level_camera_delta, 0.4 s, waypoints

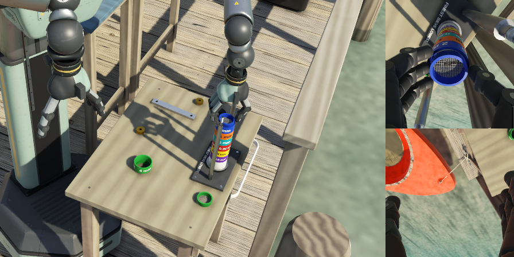R -185 902 928, 0 100 0, 72 0 69, 126, tips 0 -75 145, 23 74 147, 0 74 147, -23 74 147. L 232 1112 1203, 0 100 0, 99 0 12, 47, tips 0 33 146, 23 -29 147, 0 -33 147, -23 -29 146. Base. Camera 1334, 8 70 71, 99 -11 0

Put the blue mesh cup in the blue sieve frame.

R500500500500500500500 L498492500500500500521t500510500i500488500m500487500r500488501 B500500500
